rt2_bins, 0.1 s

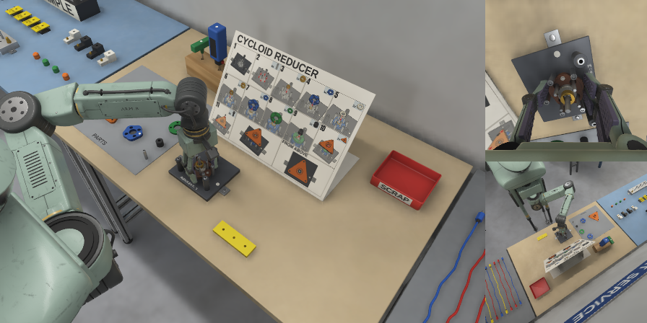R 606 71 37, 0 0 -100, -96 29 0, 57. Base. Camera 198 -431 831, 48 42 -77, 64 -76 -2

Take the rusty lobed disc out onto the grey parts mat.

0 128 128 137 128 128 128 153 128 128 128
